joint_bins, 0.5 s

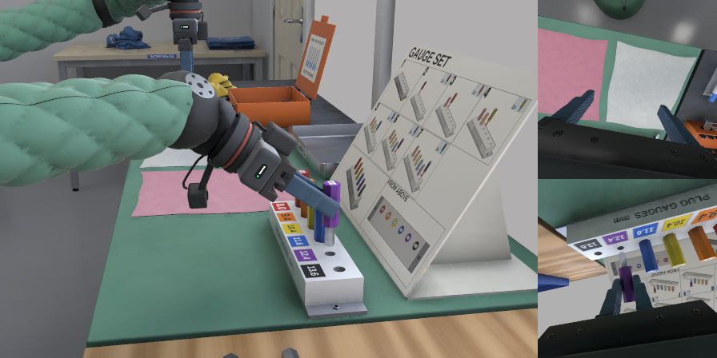R joints 104 68 -104 119 -134 54 -115, 826 -364 108, 81 5 -58, -5 100 0, 20. L joints 107 54 -89 119 106 -98 66, 643 220 180, 0 0 -100, 0 100 0, 110. Torso joints 463. Base. Camera 692 -1043 362, 9 95 -31, 100 -10 0

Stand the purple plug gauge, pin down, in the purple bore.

128 128 126 128 125 126 130 1 128 128 128 128 128 128 128 255 129 128 128 128
